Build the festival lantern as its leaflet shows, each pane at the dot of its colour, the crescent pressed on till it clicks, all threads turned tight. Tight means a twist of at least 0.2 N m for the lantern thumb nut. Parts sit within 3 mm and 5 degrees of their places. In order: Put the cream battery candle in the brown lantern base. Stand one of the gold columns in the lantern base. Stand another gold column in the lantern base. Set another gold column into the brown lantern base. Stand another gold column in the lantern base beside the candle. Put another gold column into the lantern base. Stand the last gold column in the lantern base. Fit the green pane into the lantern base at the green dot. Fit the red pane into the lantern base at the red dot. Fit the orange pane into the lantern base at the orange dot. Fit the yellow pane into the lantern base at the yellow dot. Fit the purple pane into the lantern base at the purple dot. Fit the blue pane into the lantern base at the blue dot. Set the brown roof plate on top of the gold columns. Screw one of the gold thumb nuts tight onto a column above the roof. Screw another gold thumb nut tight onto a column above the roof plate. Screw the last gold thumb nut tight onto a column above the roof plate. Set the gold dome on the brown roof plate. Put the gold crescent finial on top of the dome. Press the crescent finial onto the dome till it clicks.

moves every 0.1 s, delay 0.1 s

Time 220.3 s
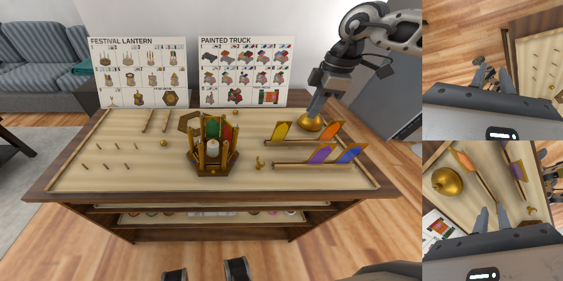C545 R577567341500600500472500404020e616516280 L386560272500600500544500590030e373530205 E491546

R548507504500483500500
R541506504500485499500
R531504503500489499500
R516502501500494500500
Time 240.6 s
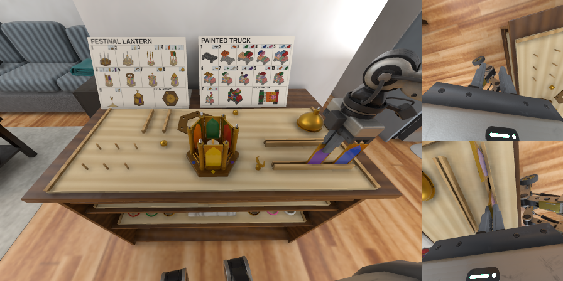C545 R581581318500600500502500400004e626525262 L386560272500600500544500590030e373530205 E491546

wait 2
R500489500
R498477500500499500500
R489469501500495500500
R478465501500490500500
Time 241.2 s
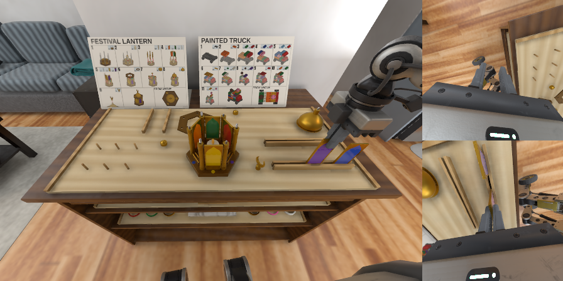C545 R580574318500600500503500400004e626524262 L386560272500600500544500590030e373530205 E491546

R466469501500485500500e488478523
R458476502500481500500e483473528
R454479503500479500500
R453479503500479500500
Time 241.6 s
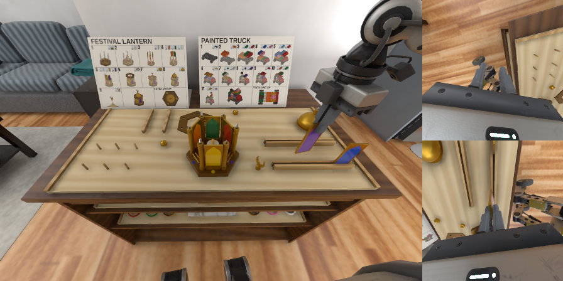C545 R564562319501600500528500404004e621515271 L386560272500600500544500590030e373530205 E491546

R454479502500479500500
R454479502500479500500
R454479502500480501500e467477525
R454479502500480501500e466478522
